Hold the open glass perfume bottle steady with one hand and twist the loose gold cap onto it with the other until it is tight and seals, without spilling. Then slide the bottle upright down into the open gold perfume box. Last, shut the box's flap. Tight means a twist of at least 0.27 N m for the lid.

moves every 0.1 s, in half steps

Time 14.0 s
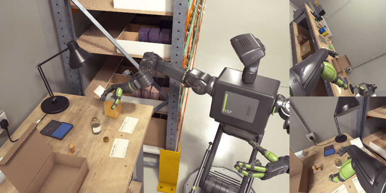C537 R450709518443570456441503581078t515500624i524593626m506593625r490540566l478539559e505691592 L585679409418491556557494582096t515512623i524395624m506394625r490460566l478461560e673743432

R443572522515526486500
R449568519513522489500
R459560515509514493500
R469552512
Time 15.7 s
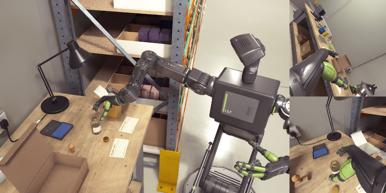C537 R437728523443577470453500588078t515500624i524593626m506593625r490540566l478539559e503686586 L585679408418491556557494582096t515512623i524395624m506394625r490460566l478461560e673743432

R497514505i500491500
R493530508t500506500i500496500m500495500
R489542510t500505500i500496500m500495500
R488548509t500504500i500499500m500498500
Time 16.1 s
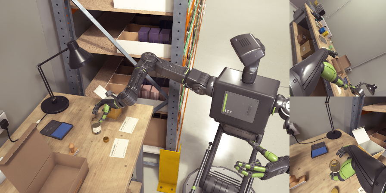C537 R434736525443577470453500588064t515507624i524587626m506587625r490540566l478539559e502689586 L585679409418491556557494582096t515512623i524395624m506394625r490460566l478461560e673743432

R488550504t501518499i500491500m500492499r500500498l501500499
R490548501t500505500i500499500m500498500r500500499l501500500
R494540499t500498500i500499500r500501500
R498530499r500500501l500500501
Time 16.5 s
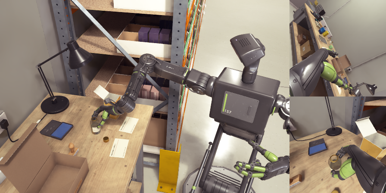C537 R432746525443577470453499588055t515513624i524584626m506584625r490540566l479539559e501690584 L585679408418491556557494582096t515512623i524395624m506394625r490460566l478461560e673743432

R500516500
hold
hold
hold
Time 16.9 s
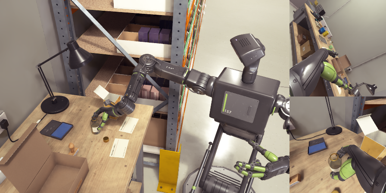C537 R432748525443576470453499588059t515510624i524584626m506584625r490540566l479539560e501690583 L585679409418491556557494582096t515512623i524395624m506394625r490460566l478461560e673743432

R504496500498502499500t500506500i500496500m500495500
hold
R502496501500500500500t500506500i500496500m500495500
Rt500504500i500495500m500495500
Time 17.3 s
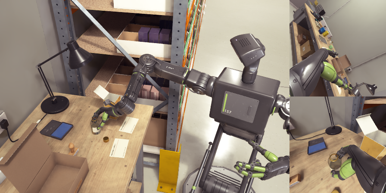C537 R432748525443577470454500589049t515515624i524580626m506579625r490540566l479539560e501690583 L585679408418491556557494582096t515512623i524395624m506394625r490460566l478461560e673743432

Rt500504500i500495500m500495500
Ri500495500m500495500
Rt500499500i500500499m500498500
R504494500500498500500t500510499i500495499m500496499r500500499l500500499
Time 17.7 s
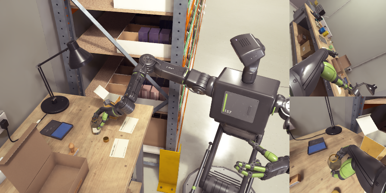C537 R432748525443577470453500588046t515515624i524577625m506575626r490540566l479539560e501690583 L585679408418491556557494582096t515512623i524395624m506394625r490460566l478461560e673743432

R505474499500492500500t501522496i499490498m500491497r500500497l501500497
R508454498500486500500t502530493i499485498m500487496
R522442490501480503500m500487496r500500497
R540444480501474503500t503529492i498484497m500485495r500500497l501500497
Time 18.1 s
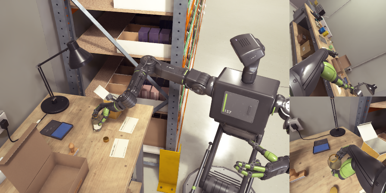C537 R435739523447577464443500582042t514518624i524576626m506574625r490540563l479539557e502695589 L584679409418491556557494582096t515512623i524395624m506394625r490460566l478461560e673743432

R561458464499474502500
R576474455499474502500r500500497
R584486450499474502500m500486496r500500497l500500498
R585492448500474500500e498488496
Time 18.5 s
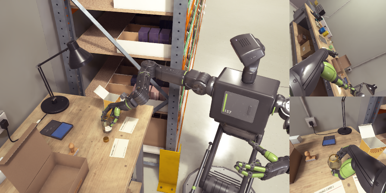C537 R451735513455576454428500570041t515518624i523576625m506574625r490540560l479539554e503704592 L585679408418491556557494582096t515512623i524395624m506394625r490460566l478461560e674744432

R585496448500474500500e497462489
R585498448500472500500t504529492r500501498l500501498e498448487
R584498450500472500500e499442478
R584502450500474500500
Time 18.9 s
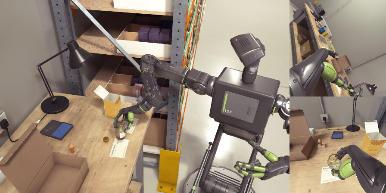C537 R469736501465577446416499554041t516518624i523576625m506574625r490540557l479540552e503693589 L585679409418491556557494582096t515512623i524395624m506394625r490460566l478461560e673743432

R576514455498474499500
R563526461498476499500r500501499l500501499
R544538473
R528544484
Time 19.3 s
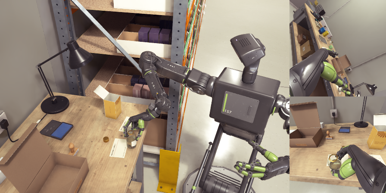C537 R481743493472576442410500543041t516518624i523576625m506574625r490541557l478541551e502685581 L585679409418491556557494582096t515512623i524395624m506394625r490460566l478461560e673743432

R516538493500498500500t502529492i499484497r499502499l500501500
R507528500e493510491
R503512502e496514500
hold
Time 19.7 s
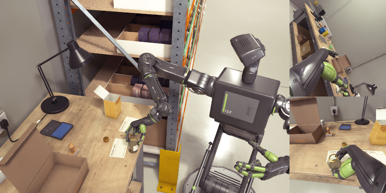C537 R482748492473576442409500542041t516518624i524576625m506574625r490543556l478542551e500685577 L585679409418491556557494582096t515512623i524395624m506394625r490460566l478461560e673743432

hold
hold
R502498501
hold
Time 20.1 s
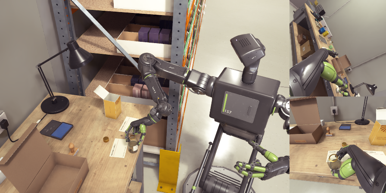C537 R482748492473576442409500542041t516518624i524576625m506574625r490543556l478542551e500685578 L585679408418491556557494582096t515512623i524395624m506394625r490460566l478461560e673743432

Rt501515497i499492499m500493498 L495504509498500499500t500489501i500508501m500512500
R502498501499502497500t499500500i500499500m500499500e498506503 L478516522497502498500
R502500501t500498500i500502500m500502500e497512501 L458530535496502495500t500492501i500507501m500511500
R502500501500500500500t500496500i500504500m500504500e497514505 L439542547492502493500t500496500i500505500
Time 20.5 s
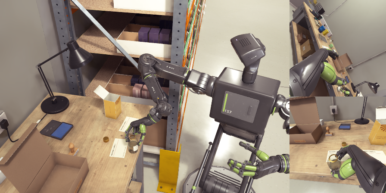C537 R482748492473577442410501543046t515515625i524577626m506575625r490543556l478542551e500687578 L578684414418495557557495582083t515502624i524403626m506406625r490460566l478461560e672745433

Rt500491500i500511500m500511500r500499502l500499501e498512503 L429548556491504492500t500495501i500502500
Rt500488500i500512500m500513500r501497503l501497503 L427552556491504492500t500483501i499507501m500507500r500500498l501500498
R502496501t500492500i500507500m500509500r500498506l500499504 L428552557491504492500t500494501i500502501m500503500r500500499l501500499
Rt500497500r500499504l500499503 L427554559492504490500t500486500i500507501m500507500r500500497l500500498
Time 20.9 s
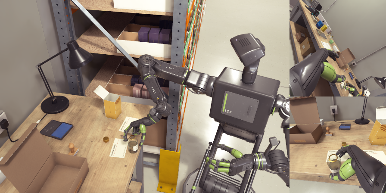C537 R482749492473577442409500543068t515505625i524588626m506588625r490540560l478540554e500688578 L561696426420504560560497580067t515491626i523408626m506411625r490460565l479461559e664750436

R506486506502500501500i499499500r500500503l500501504 L428550557491504492500t500509499i500498499m500496500r500500501l500500501
R509466512502498501500t500501500r500500502l501499504 L428552557491504492500i500498499
R513442522507492500500r500500502l501499504 L428552557490504489500
R518420529517486499500r500500502 L427550559490504489500
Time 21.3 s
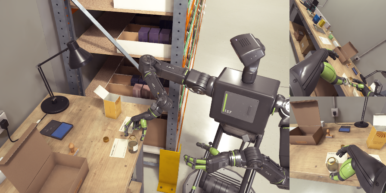C537 R484740496476579444408499539067t515506625i523588626m506588625r490540563l479539559e501691584 L545708438423514562562498578077t515499625i524407626m506407625r490460566l479461560e654753440

R511416532524480498500r500500502 L431548557491502492500e463496508
R499426529526478499500r500500502 L436548553492502493500e475484495
R479450527526478499500r500500502 L445540542492502493500e476482493
R456476523527478498500 L456532534494502494500e470490503
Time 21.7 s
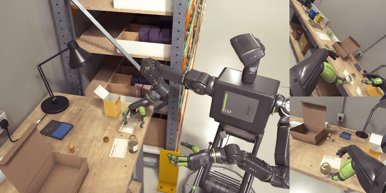C537 R481727502485589457403495523066t515506625i523588626m506588625r490540566l479539559e503699591 L531718448425522562564499577078t515500625i524407626m506407625r490460566l479461560e647751440

R432498520527478498500 L459530534494502494500
R416512520527478498500 L453532540494502494500
R407522515527478498500 L443538548492504493500
R407526507526478499500 L434544556492504493500
